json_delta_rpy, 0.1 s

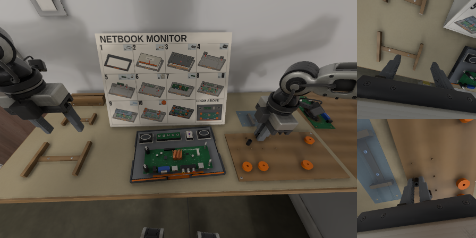R 416 -244 876, 0 0 -100, -100 -10 0, 12. L 338 326 964, 0 0 -100, 15 -99 0, 70. Base. Head 4 47. Camera 119 5 1254, 68 4 -73, 7 -100 0

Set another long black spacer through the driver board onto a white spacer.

{"right": {"position": {"x": 0.0, "y": 0.0, "z": 1.5}, "grip": 0.07}}
